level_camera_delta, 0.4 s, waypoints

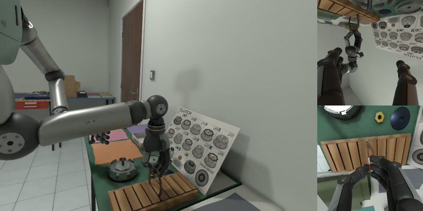R 13 338 524, 6 100 3, 88 -6 46, 0, tips 0 -10 144, 23 7 146, 0 7 147, -23 7 146. L -175 267 688, 95 10 -29, 29 1 96, 126, tips 0 76 145, 23 -74 146, 0 -74 146, -23 -74 147. Base. Camera 458, 1 19 98, 100 -7 0

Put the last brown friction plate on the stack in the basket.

R500487500500500501500t500509496i500495498m500495498r500495498 L500501501t500500500i500501500m500501500r500500500 B500500500
